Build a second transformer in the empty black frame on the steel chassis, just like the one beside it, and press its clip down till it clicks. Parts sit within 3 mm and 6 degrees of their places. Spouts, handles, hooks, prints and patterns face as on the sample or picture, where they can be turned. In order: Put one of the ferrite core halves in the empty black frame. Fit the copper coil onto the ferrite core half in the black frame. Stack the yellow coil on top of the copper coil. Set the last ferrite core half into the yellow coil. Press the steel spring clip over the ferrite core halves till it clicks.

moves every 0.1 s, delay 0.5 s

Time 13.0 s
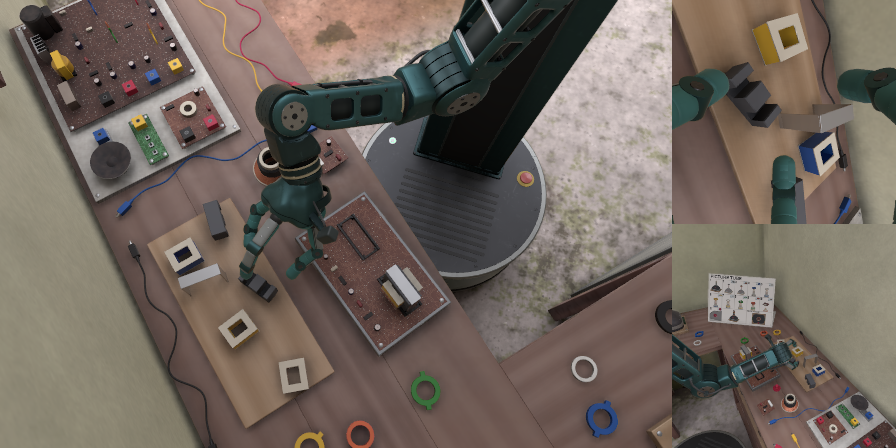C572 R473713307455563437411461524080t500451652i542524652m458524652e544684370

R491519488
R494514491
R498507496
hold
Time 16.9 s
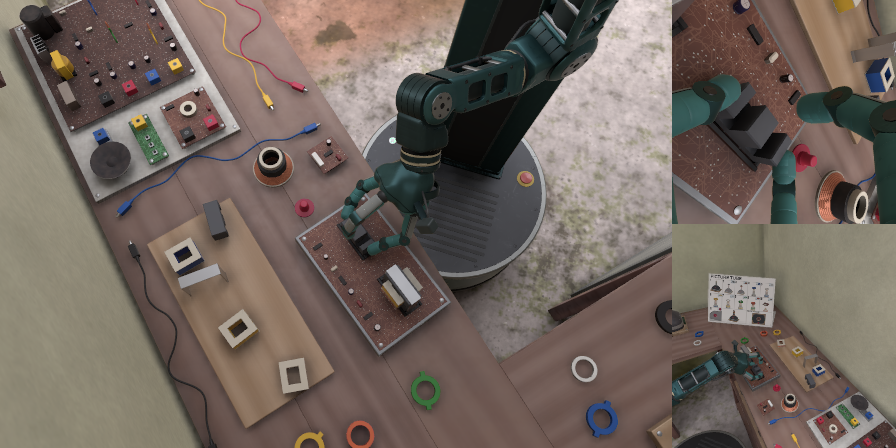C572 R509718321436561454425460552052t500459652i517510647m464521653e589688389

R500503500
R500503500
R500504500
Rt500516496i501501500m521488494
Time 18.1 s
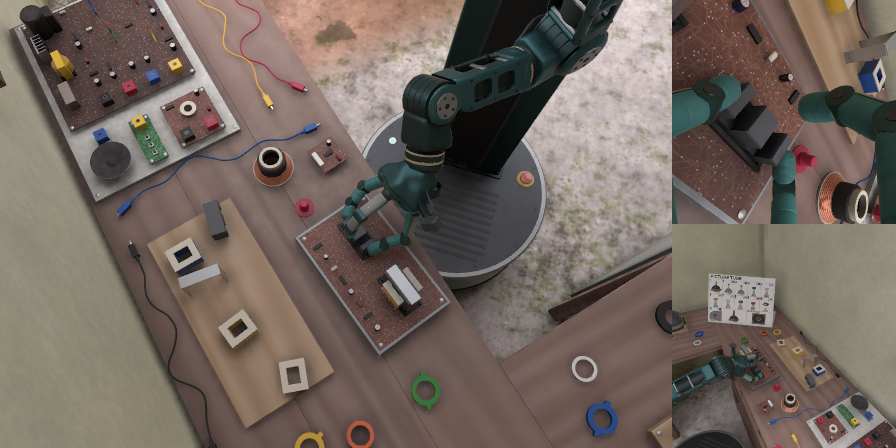C572 R510720321433557452426458553052t500459652i517510647m464521653e592687391

R499500500t500499500m500500501
R499499500m499500500
Rt500499500i501501500m499501500
R499500499t500499500i502501501m499501500
R500498499t500497500i503502501m498501500
R502492501t500491500i515509503m492504500
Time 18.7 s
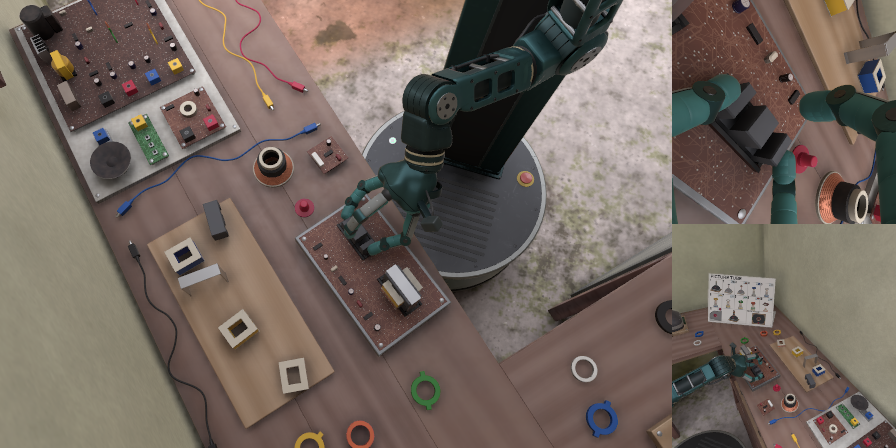C572 R510720321433557452426458553054t500458653i518510648m463521653e592687391

R504484501i520511503m493504499
R504474494500502499500t500497500i518510503m496502499
R502467484501504498500t500502500i511506502m501499500
R496470469502507498500i506503501
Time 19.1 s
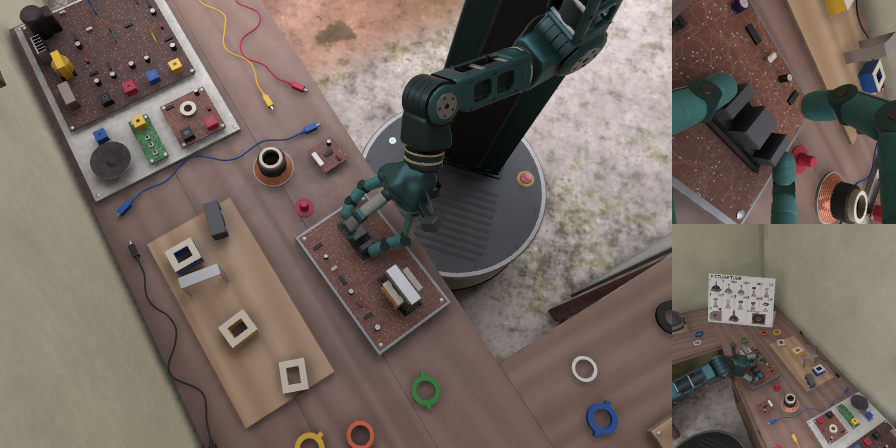C572 R509719321433557453426458553058t500456653i520511648m461523653e592687391

R489479456502509497500m502499500
R485489449502511496500
R483498448502513495500
R482503448501513495500
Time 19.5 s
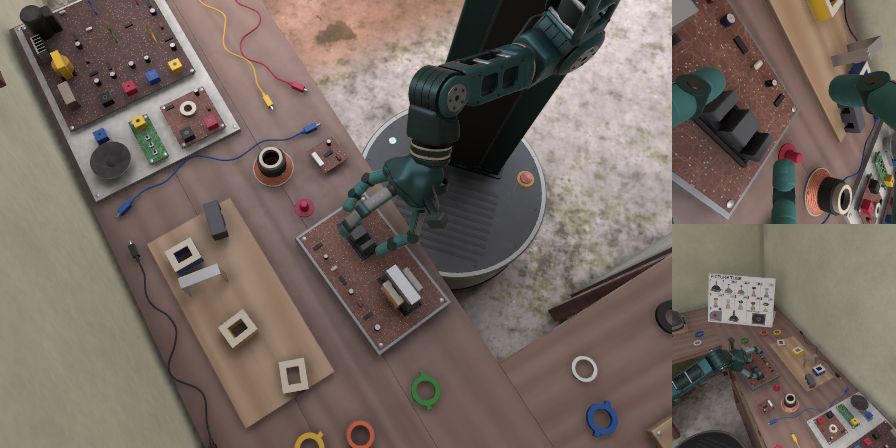C572 R511709318433558455427459555082t500450653i539523652m455526652e588688390

R482507449501512495500
R481511452501511495500
R481513454500511495500
R482515460500509496500
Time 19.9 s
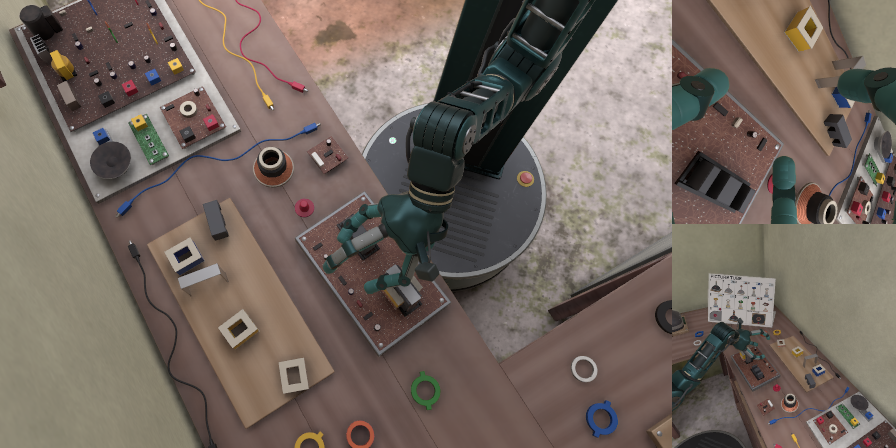C572 R505704298429563469435460565081t500451653i542524652m457525653e570689375

R485516467500506497500
R487516478500503498500
R490514486
R494509494
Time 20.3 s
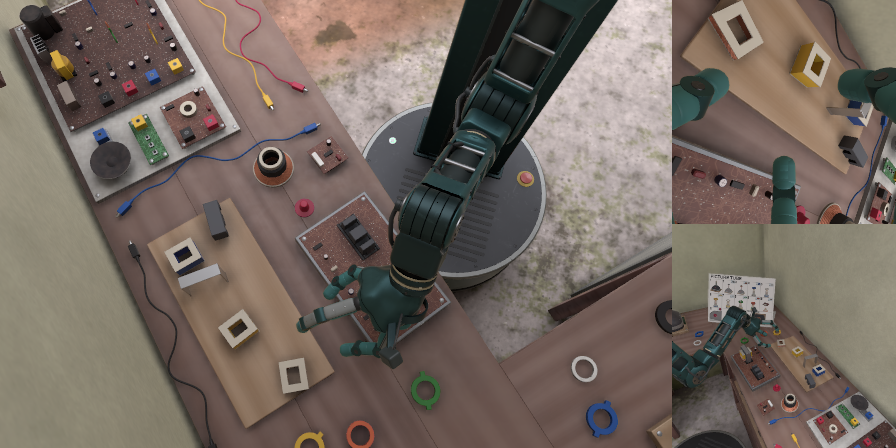C572 R496708275430569484446464576081t500451653i542524652m457525653e559684354

hold
hold
R500501501
R499502500t500503500i498499500m502499500
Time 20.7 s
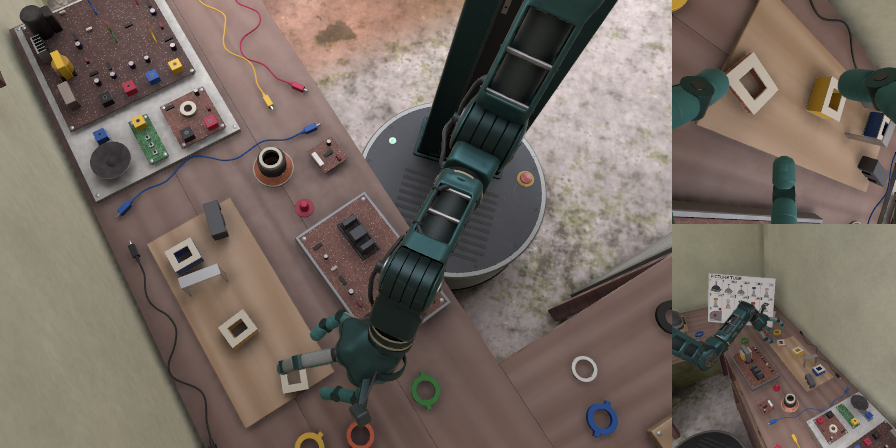C572 R492714266431571487449464578081t500451653i542524652m457525653e554679344

R494509499t500505500i496498500m504497500
R488517498t500505500
R485523498t500505500i496498500m504497500
R485524497t500504499i496498499m504498499
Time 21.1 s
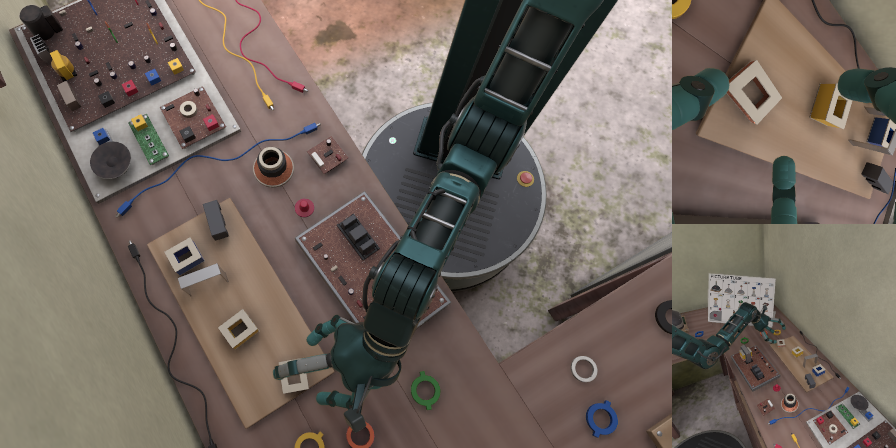C572 R491715266431571487449465578081t500451653i542524652m457525653e554679344

R487520497t500509498i489494498m511494498
R491514499t500500499i499500500m501499500
R496507499t500498501i502501501
R499502500t500496501
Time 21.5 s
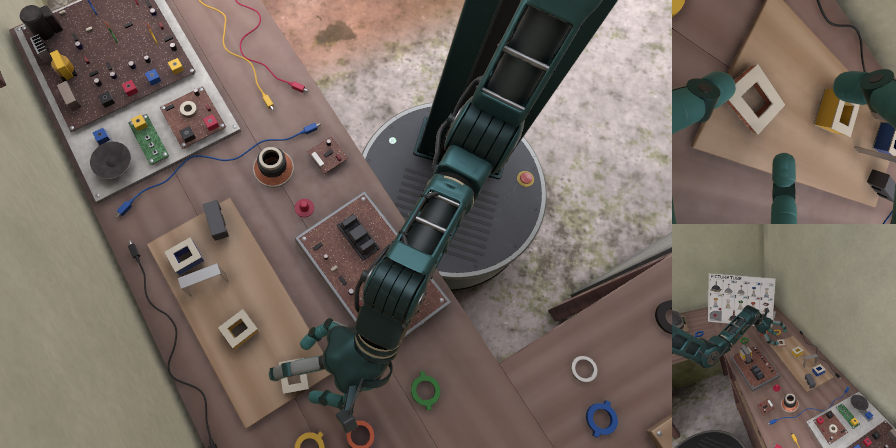C572 R486723265431571487449464578070t500457653i538522652m462522653e552678343

hold
hold
R500501500t500503500i498499500m502499500
R500502500t500509500i493496500m507496500
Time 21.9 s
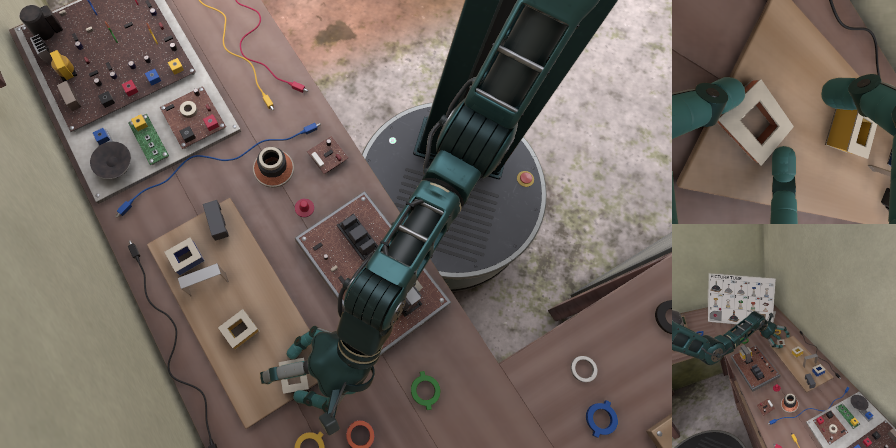C572 R483728264431571487449464578063t500460652i534520652m466520652e549676341

R500502500t500502500i497498500m503498500
R501502500t500511497i485491496m515491496
Rt500521493i474485489m526485489
Rt500529488i468481482m533481482
Ri478487487
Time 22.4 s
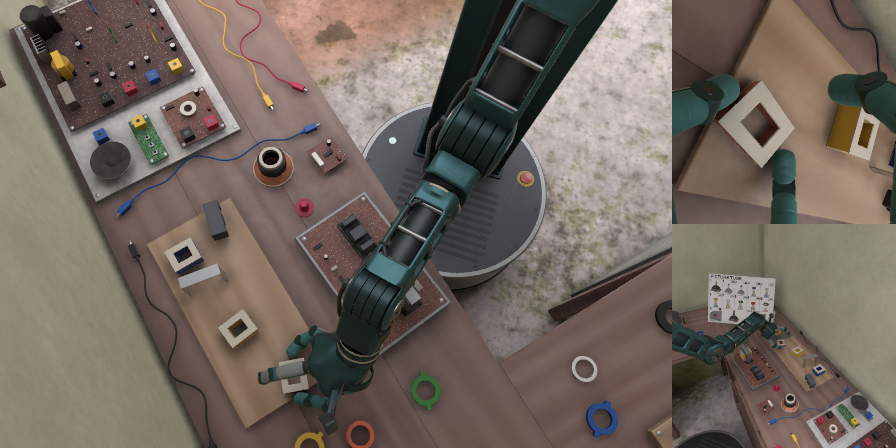C572 R483728264431571487449465578064t500460652i535520652m465520652e549676341

R500499500t500528489i491495496m533481483
R501491502t500525491i503502505m530482486
R502483506500501500500t500522492i508504507m527484488
R506478515500506500500t500519494i508505506m525485490
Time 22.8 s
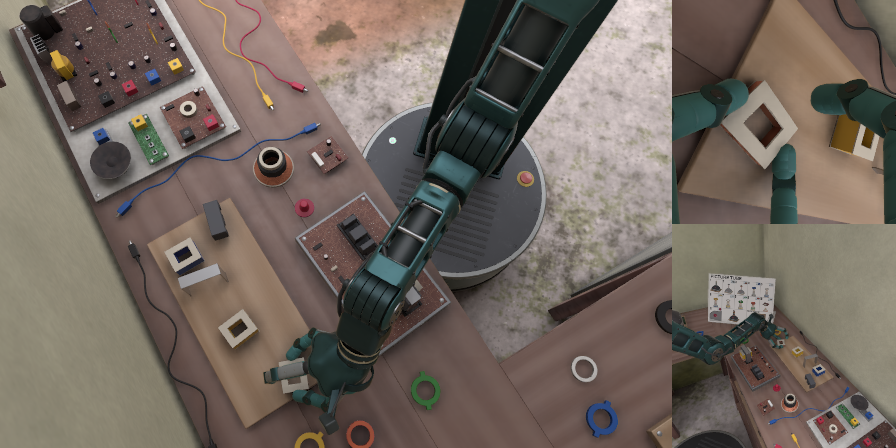C572 R483729264431571487449465578036t500466652i509505643m471517652e549676341

R511477524500512500500t500517495i507504504m522487491
R514480529500516500500t500515495i506504503m520488492
R514484530500518500500t500515496i505503502m519489493
R513489529500519500500t500514496i504502502m518489494
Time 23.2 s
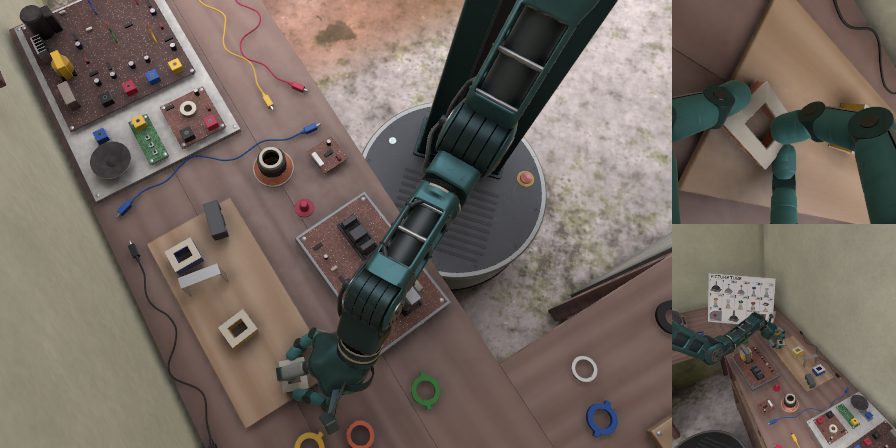C572 R483725265431571487449465578031t500467652i504502642m470517652e550677342

R513492527500519501500m517490494
R512493527501519501500m518489494
R512493526501519500500
R512494526500520500500
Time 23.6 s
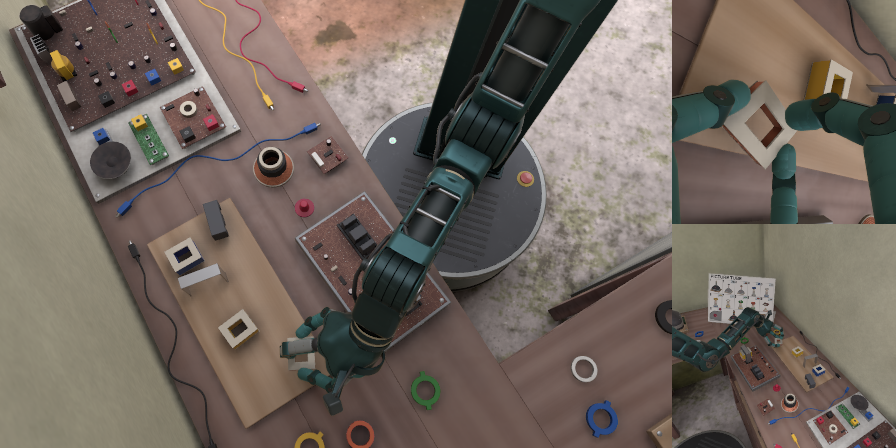C572 R488717276430571499464465586037t500466652i511506646m470517652e556681348

R512496526500519500500
R512497527501519500500t500514496m517490494
R512496527501519500500
R513497527500519500500i501501500m516490494
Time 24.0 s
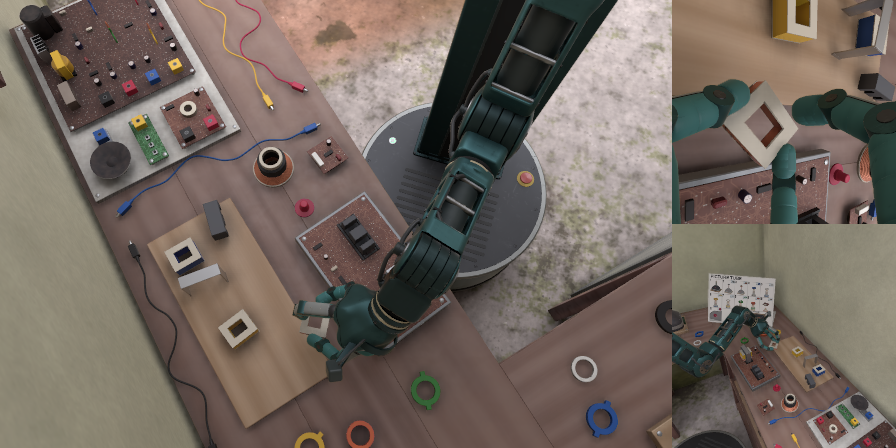C572 R493714288432571519489465593040t500466652i513508647m470517652e560683351

R514498529500519500500t500513496m516490494
R514500530500518500500m516490494
R514501531501516500500
R513504529501513500500t500514496i499500500m517489494
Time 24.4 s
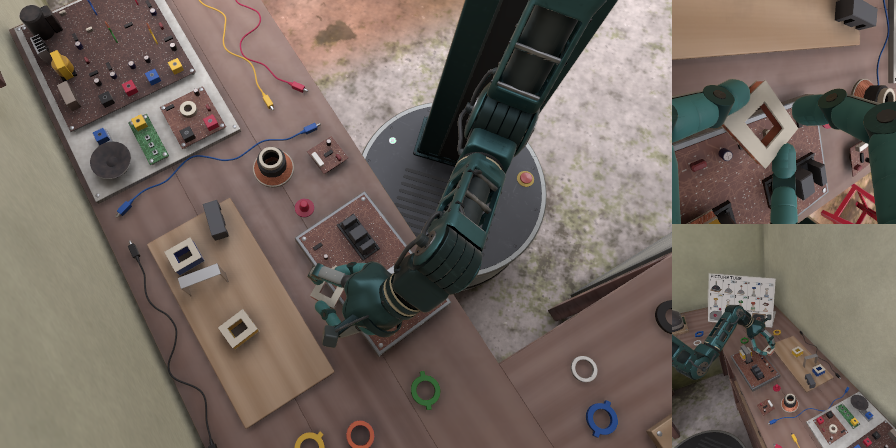C572 R499712300440571537516465592040t500465652i513508647m470517653e562684353

R512507525500509500500
R508510517500505500500m518489493
R504510509
R501507504
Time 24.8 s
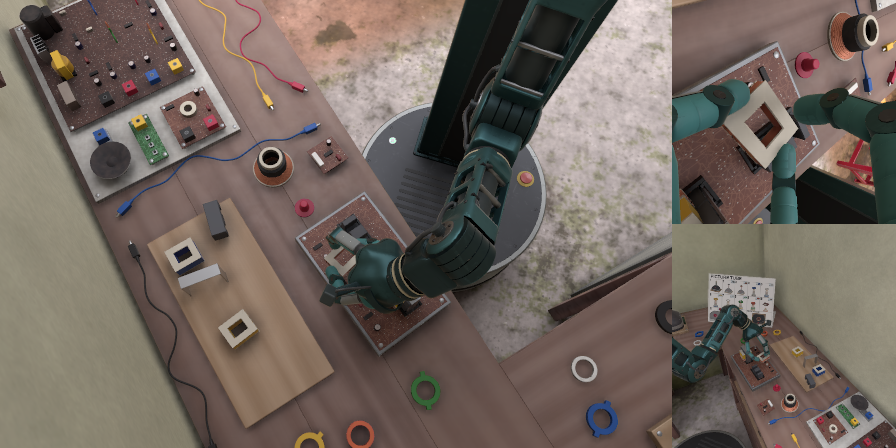C572 R505711313452571552540465585041t500465652i514508647m470517653e564686357

Rm517489494
hold
hold
R501500499501500500500
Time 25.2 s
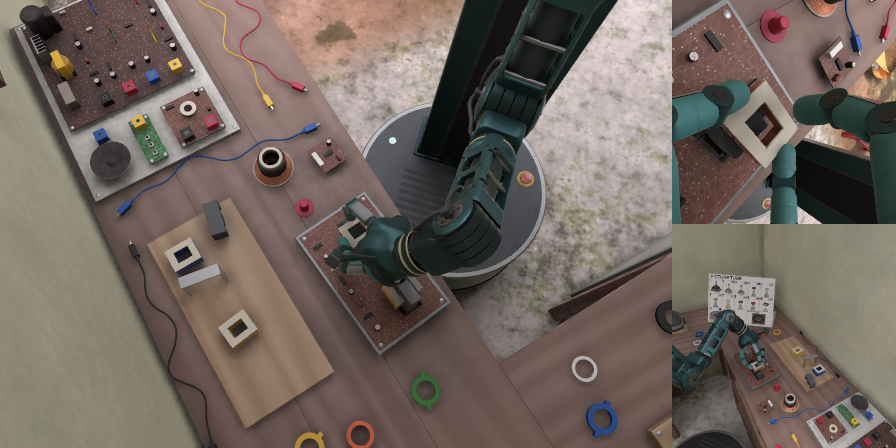C572 R509715323459571557550465580040t500465652i514508647m470517653e567687362

R501501498502500500500i501500500m516489494
R500503498
R500504499
R500504500
